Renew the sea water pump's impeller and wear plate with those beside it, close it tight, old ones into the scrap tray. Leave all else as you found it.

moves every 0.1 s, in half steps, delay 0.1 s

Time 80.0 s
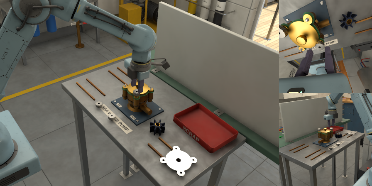C538 R503651447500600500553500415034e428572436

R500526500501500498496
R498528504
R495522504
R497512505
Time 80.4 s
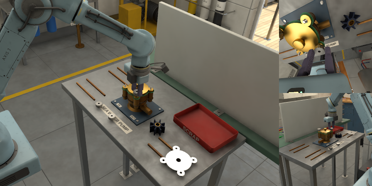C538 R503657448501600500553500415030e429572437

R499504502
hold
R500500500500500500488
hold
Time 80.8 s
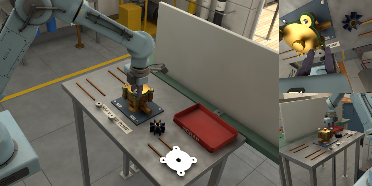C538 R503657448501600500553500415027e429573437

hold
hold
hold
R500500500500500500490
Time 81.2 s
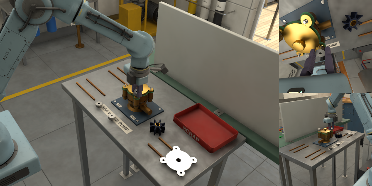C538 R503657448501600500553500415025e429573437

hold
hold
R503500504500454500500
R507500508500406500500
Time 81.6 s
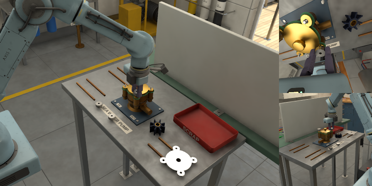C538 R503657448501600500564500423025e429573436

R506500510500388500500
R504500511500390500500
R501500512500388500500e512502472
R498500513498388499500e512502472
